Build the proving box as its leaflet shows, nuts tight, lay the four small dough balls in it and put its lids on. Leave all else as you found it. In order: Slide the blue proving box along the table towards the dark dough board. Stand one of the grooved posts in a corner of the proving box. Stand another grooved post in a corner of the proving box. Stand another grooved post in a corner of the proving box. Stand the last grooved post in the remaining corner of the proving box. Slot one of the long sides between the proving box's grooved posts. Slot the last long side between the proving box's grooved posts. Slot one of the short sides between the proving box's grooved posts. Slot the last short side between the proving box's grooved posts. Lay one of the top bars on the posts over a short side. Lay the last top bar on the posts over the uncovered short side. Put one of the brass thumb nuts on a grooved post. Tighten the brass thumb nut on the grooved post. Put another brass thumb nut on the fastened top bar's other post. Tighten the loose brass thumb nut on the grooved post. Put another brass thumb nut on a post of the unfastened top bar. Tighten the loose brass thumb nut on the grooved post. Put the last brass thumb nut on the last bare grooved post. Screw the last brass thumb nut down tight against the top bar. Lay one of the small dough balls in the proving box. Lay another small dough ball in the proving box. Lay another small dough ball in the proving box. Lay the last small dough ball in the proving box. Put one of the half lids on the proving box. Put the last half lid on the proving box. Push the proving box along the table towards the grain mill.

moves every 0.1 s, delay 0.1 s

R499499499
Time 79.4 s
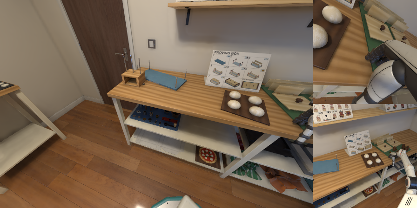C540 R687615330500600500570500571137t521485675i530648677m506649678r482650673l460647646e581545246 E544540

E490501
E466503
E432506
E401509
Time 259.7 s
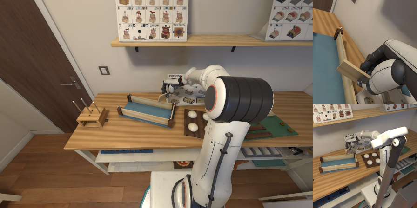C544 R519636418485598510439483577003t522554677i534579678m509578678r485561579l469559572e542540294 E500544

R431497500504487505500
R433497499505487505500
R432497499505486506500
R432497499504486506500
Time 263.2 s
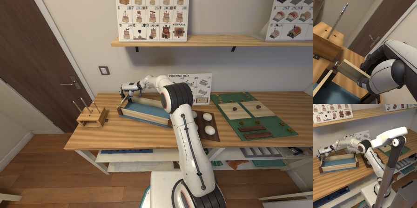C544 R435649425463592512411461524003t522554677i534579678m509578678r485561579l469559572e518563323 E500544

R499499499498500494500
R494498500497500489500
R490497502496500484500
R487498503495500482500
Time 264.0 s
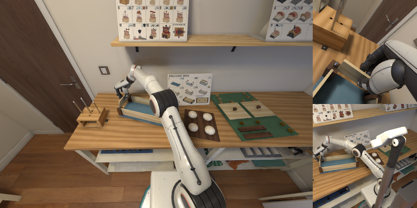C544 R430651426499600499403499526003t522554677i534578678m508577678r485561579l469559572e507575328 E500544

hold
hold
hold
R501501499501500500500
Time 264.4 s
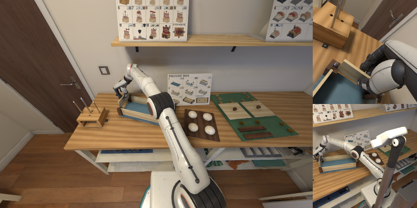C544 R429651426503600499404504526003t522554677i534578678m508577678r485561579l469559572e504580330 E500544

R501503499501500499500
R501508499
R501511499
R501508499
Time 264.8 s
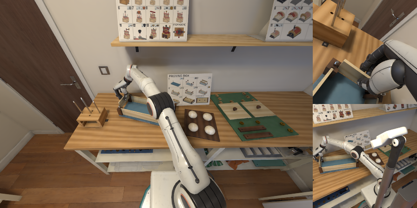C544 R429654427505600500404504526003t522554677i534578678m508577678r485561579l469559572e504580330 E500544

R501501499
R501498499
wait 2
R501500499
R501502499499500499500
R501509499
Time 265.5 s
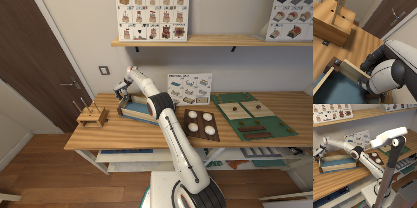C544 R429655427504600500404504526003t522554677i534578678m508577678r485561579l469559572e504580330 E500544

R500515499500500500500
R501519498
R501519499
R501515499
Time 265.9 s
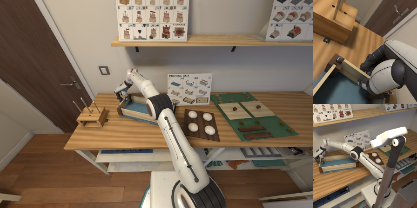C544 R429662427505600499404505526003t522554677i534578678m508577678r485561579l469559572e503582331 E500544

R501510499
R501503499
hold
hold
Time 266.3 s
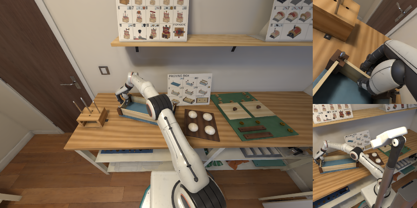C544 R429667427505600499404505526003t522554677i534578678m508577678r485561579l469559572e503583331 E500544

Rt500509497i499496498m500495497
Rt500499500i500499500m500499500
Ri500501500m500501500
Rt500499500i500502500m500502500
Rt500499500i500503500m500503500
Rt500498500i500503500m500503500
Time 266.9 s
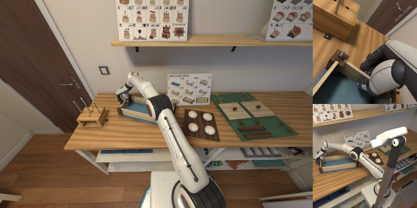C544 R429667427505600499404505526007t522552677i534580678m509579678r485561579l469559572e503583331 E500544

Rt500493500i500508500m500508500r500498505l501498504
Rt500491500i500509500m500510500l500498504
Rr500498510l501497508
Rr500499507l500499505
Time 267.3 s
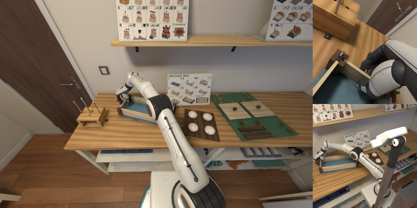C544 R429667427505600499404505526021t522545677i534588678m509587678r486559583l469558575e503583331 E500544

Rr500500505l501500504
Rr500500503l501500502
Rr500500503l501500502
Rl500500502
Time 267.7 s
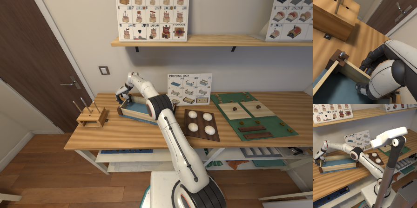C544 R429667427505600499404505526028t522542677i534591678m509591678r486558591l469556582e503583331 E500544

R501492499r500499502l500500502
R501478499
R504464494l501499501
R509455486
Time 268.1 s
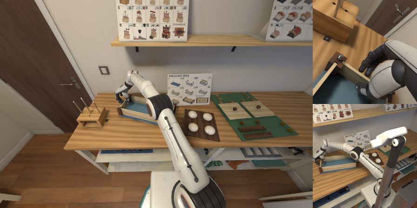C544 R429661426505600499404505526028t522542677i534591678m509591678r486557594l469556584e503582331 E500544

R519458480500501500500
R531468476500503500500
R544479476499505500500t499497500i500503500m500503500
R556489477499507500500t499492500i500508500m500509500
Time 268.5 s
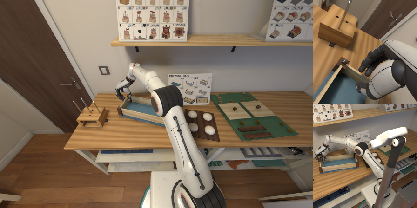C544 R439646418504600500404504529028t522542677i534591678m509591678r486557594l470555584e509566321 E500544

R564498480499508500500t500491500i500510500m500510500
R569503480499509499500i500507500
R569504481499509499500
R569504481499509499500
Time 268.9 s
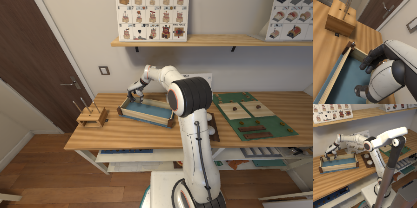C544 R465645409503600500409503541047t521533677i534601678m509601678r486557594l470555584e522549307 E500544

R568504481499509499500
R569504481499509499500
R570504481499509499500
R568504481499508499500
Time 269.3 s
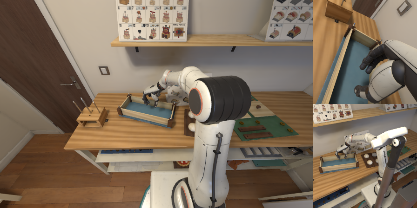C544 R494647401502600500415502553048t522532677i534601678m509601678r486557594l470555584e533541295 E500544

R569504481499509499500
R568504482499509499500
R568504482499509499500
R569504481499509499500
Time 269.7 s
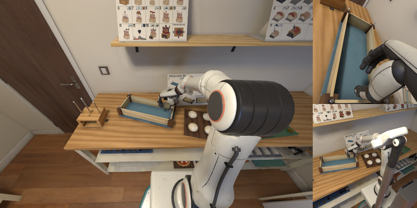C544 R523648393502600500424501564048t522532677i534601678m509601678r486557594l470555584e540537285 E500544

R567504482499509499500
R567504482499509498500
R569505481498509498500
R569504482499509499500
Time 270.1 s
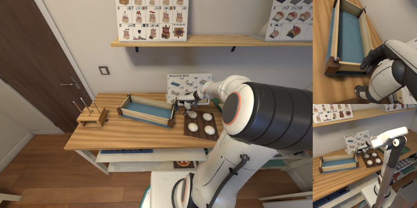C544 R552650384501600500433501574048t522532677i534601678m509601678r486557594l470555584e544536279 E500544

R569505482499510499500
R570505482499510499500
R569505481499509499500
R568504482499509498500
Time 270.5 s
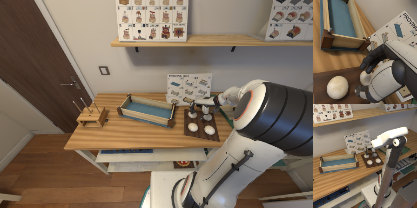C544 R581652376500600500444500583048t522532677i534601678m509601678r486557594l470555584e550536279 E500544

R568504482499509498500
R568504482499509499500
R568505482499509499500
R569504482499510499500
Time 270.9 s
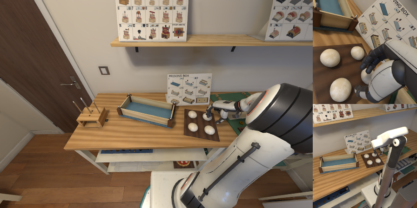C544 R610654368500600500456500590048t522532677i534601678m509601678r486557594l470555584e559539280 E500544

R568504482500510499500
R567504482500509499500
R568505481500509499500
R569504482500510499500
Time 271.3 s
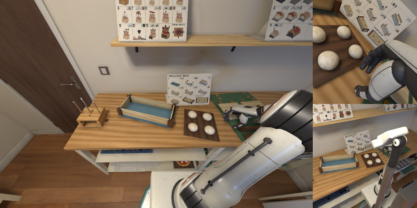C544 R638656360499600500469500595048t522532677i534601678m509601678r486557594l470555584e573544282 E500544

R567504482500510499500
R567504482499509498500
R566505482500509498500
R559509484500509499500
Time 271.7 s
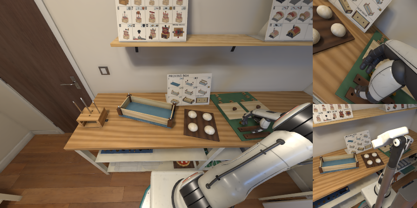C544 R668658351499600499483500598048t522532677i534601678m509601678r486557594l470555584e588554283 E500544

R549514487500507498500
R528519492500504498500
R510519497
R501511500
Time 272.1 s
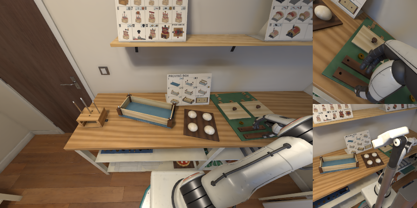C544 R684665346498600500491500600048t522532677i534601678m509601678r486557594l470555584e600565282 E500544

hold
hold
hold
hold
hold
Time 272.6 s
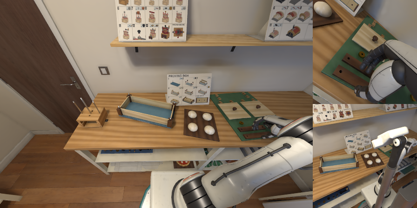C544 R685666346500600500491500600048t522532677i534601678m509601678r486557594l470555584e601565282 E500544

R498500500
R497500500
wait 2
R499500500
R496507498
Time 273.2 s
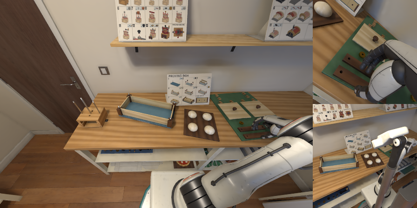C544 R684667347500600500491500600048t522532677i534601678m509601678r486557594l470555584e601565282 E500544

R493515497
R494520498
R498521499
R499518499
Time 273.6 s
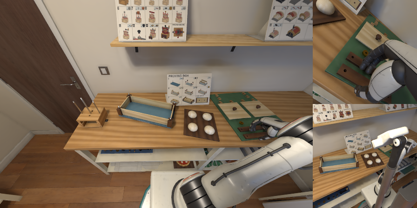C544 R682672346500600500491500600048t522532677i534601678m509601678r486557594l470555584e601566283 E500544

R499513499
R499506500
R499505500500500500500
hold
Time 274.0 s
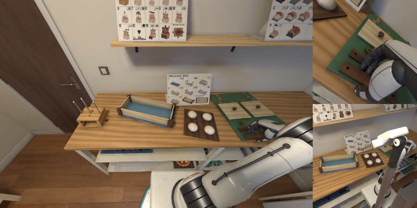C544 R683677346500600501491499600046t522532677i534601678m509598677r486557594l470555584e603568283 E500544

Rm500505502
hold
Rm501506502
R498503500t500505500i500496500m500501502
Rt500507500i500494500m500497501
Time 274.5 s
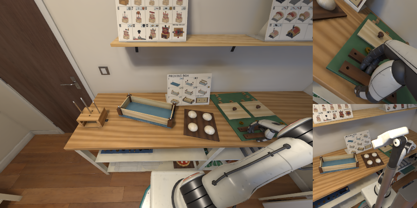C544 R683677346500600502491498600047t522532677i534601678m509598677r486557594l470555584e603568283 E500544

Rt500507500i500494500m500496501
Rt500506499i500494500m500495500
Rt500506500i500494500m500495500
Rt500501500i500493500m500500499
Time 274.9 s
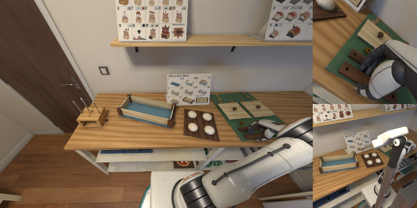C544 R683677346500600501491499600034t522540677i534596679m509594678r486557594l470555584e603568283 E500544

Ri500493499m500500499
Rt500504499i499497499m500498499
Rt501517496i499492498m500492498r500501498l500500499
Rt502529491i498487496m499487496r500500496l501500496
R499502498t503536487i497481494m499483494r500500496l501501496
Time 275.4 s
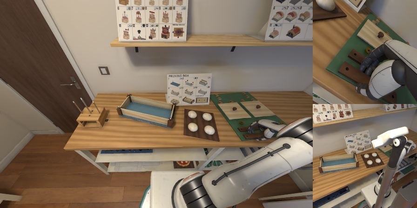C544 R683677347500600501491499600031t522541677i534594678m509594678r486557593l470555584e603568283 E500544

R499496498r500500496l501501496
R499489498t503534488r500500496l501501496
R499484499r500501496
R499485500r500501496l500501497
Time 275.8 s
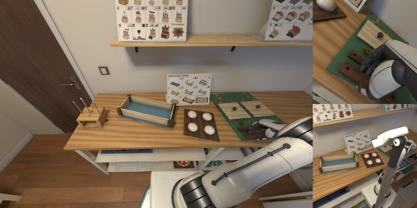C544 R682676346500600500491499600030t521542677i533593678m509594678r486557588l470556579e602567283 E500544

R499491500m499483493r500501496l500501497
hold
R499499499r500501496l500501497
hold
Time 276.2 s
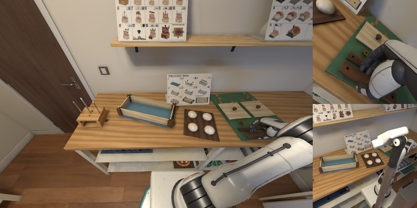C544 R682672346500600500491500600030t521542677i533593678m508593678r486558583l470558575e601566282 E500544

R499496499
R499485500r499502499l500501499
R498473500
R490460502500499500500
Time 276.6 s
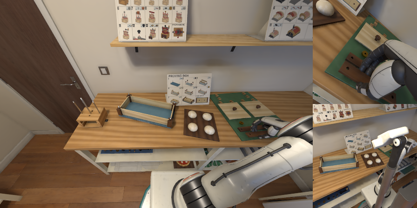C544 R682668346500600500491500600030t521542677i533593678m508593678r486560580l469559572e600565282 E500544

R478456505500497500500
R459466511500494500500
R443482515500492500500
R435492517500492500500
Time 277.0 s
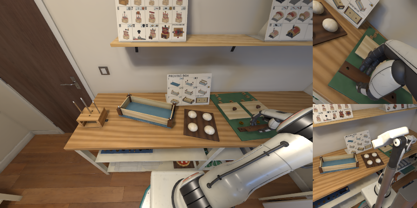C544 R670653350501600501485499599030t521542677i533593678m508593678r486560580l469559572e591555281 E500544

R433495517500492500500
R434496516500491501500
R433496517500491501500
R433496517500491501500
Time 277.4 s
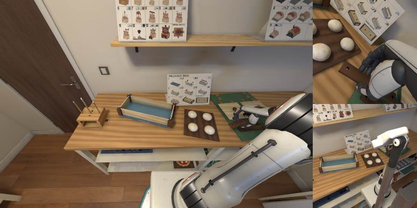C544 R643651357502600501473500596030t521542677i533593678m508593678r486560580l469559572e575545280 E500544

R432496517500491501500
R432497517500491502500
R432497517501491502500
R435496516501491501500
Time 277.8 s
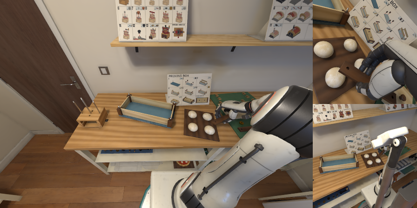C544 R614650366502600501461500592030t521542677i533593678m508593678r486560580l469559572e561539278 E500544

R434496516501491501500
R435496517501491501500
R434496517501491501500
R434496516500491501500
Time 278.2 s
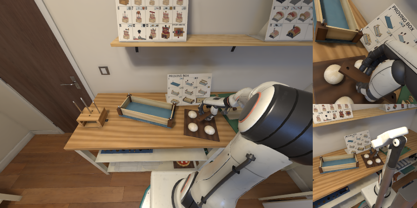C544 R586648374502600501449500586030t521542677i533593678m508593678r486560580l469559572e551536276 E500544

R434496516501492501500
R434496517501492501500t502533489m500482493r500501499
R433496517501491502500
R433496517501491502500
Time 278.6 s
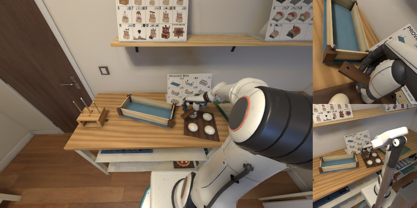C544 R558647381502600501439500579030t521542677i533593678m509593678r486561579l469559572e544535274 E500544

R434496517501491501500
R435496517502491501500
R434496518502491502500
R435496517501492502500
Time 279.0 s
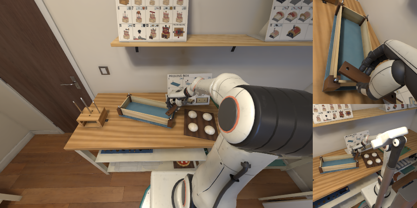C544 R530646389502600502428500570030t521542677i533593678m509593678r486561579l469559572e541535277 E500544

R434495517501492502500
R435496517502492501500
R434496517502491501500
R433496517502491502500
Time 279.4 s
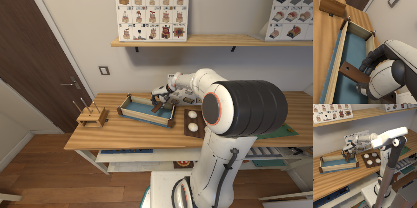C544 R502644397502600502420501560030t521542677i533593678m509593678r486561579l469559572e536537285 E500544

R435495517502492502500
R436495517501492502500
R434496517501491502500
R434496517502491501500
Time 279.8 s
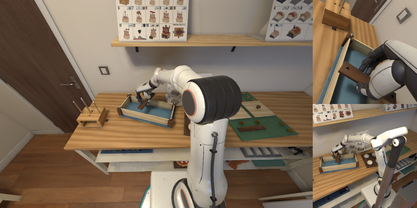C544 R474643405502600502413500550030t521542677i533593678m509593678r486561579l469559572e529541296 E500544

R433496517502491501500
R434495517502491502500t503533488i498483495m499482492
R436496517501492502500
R441499516501493502500
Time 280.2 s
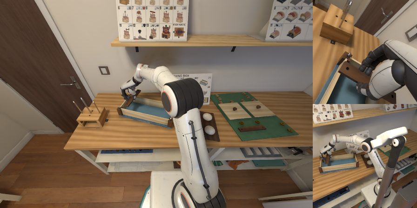C544 R446642413502600503407500537030t521542677i534593678m509593678r486561579l469559572e518551309 E500544

R447504514501494502500
R466511509502496502500
R486515504502498502500
R498510501
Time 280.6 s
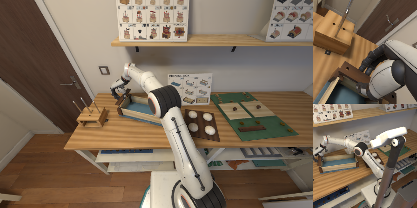C544 R427645418502600504405500530030t521542677i534593678m509593677r486561579l469559572e507564319 E500544

R500504500
hold
hold
hold
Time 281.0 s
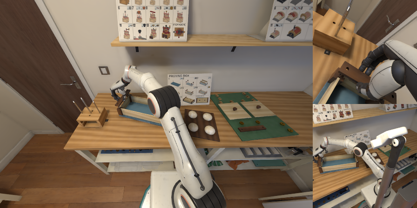C544 R426647419500600504405499530030t521542677i534593678m509593677r486561579l469559572e506565320 E500544

hold
R503498499
R504498499
hold
hold
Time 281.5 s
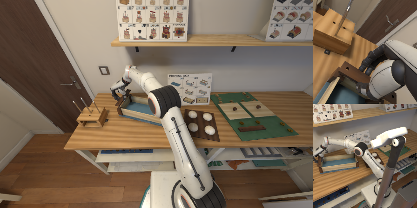C544 R427647419500600505405499530030t521542677i534593678m509593677r486561579l469559572e507565320 E500544

hold
R501502498500501500500
R501505497500502500500
R501506497t504534488m499482492
R501505498
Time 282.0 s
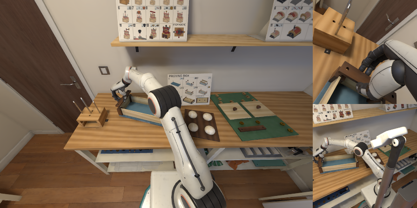C544 R427649418500600504405499531030t521542677i534593678m509593677r486561579l469559572e507565319 E500544

R501504499500500500500
R501503499499500500500
R501501500499499500500
R501501500499498501500
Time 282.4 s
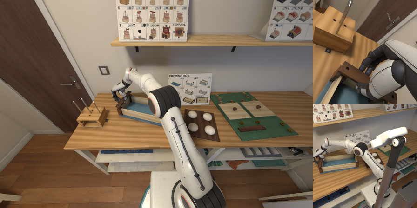C544 R427651418500600503405499531030t521542677i534593678m509593677r486561579l469559572e506565320 E500544

R501500500499499501500
R502499499499502500500
R502499499499503500500
hold
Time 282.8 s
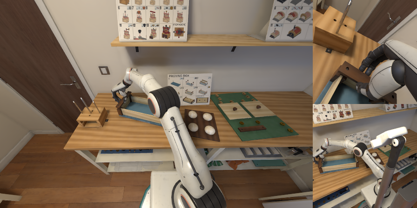C544 R427651418500600502405499532030t521542677i534593678m509593677r486561579l469559572e506566321 E500544

R502501499
R501502499500499500500
hold
hold
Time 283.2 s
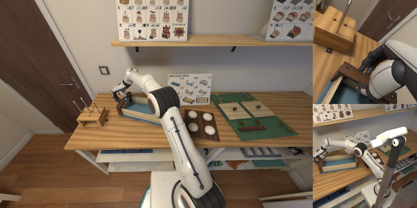C544 R427652418500600501405499531030t521542677i534593678m509593677r486561579l469559572e506567321 E500544

hold
R501499499
R502500500
R502502500500499500500
R502502500
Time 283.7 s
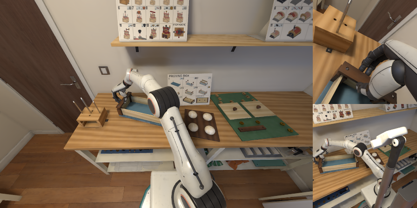C544 R427653419500600501405499531030t521542677i534593678m509593677r486561579l469559572e506567321 E500544

R501502499
R501500498
R501501498
R501501499
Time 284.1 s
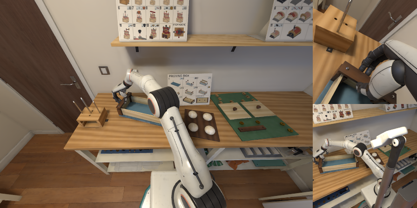C544 R427654418500600501405499530030t521542677i534593678m509593677r486561579l469559572e506568322 E500544

R501500500
R501500499
hold
hold
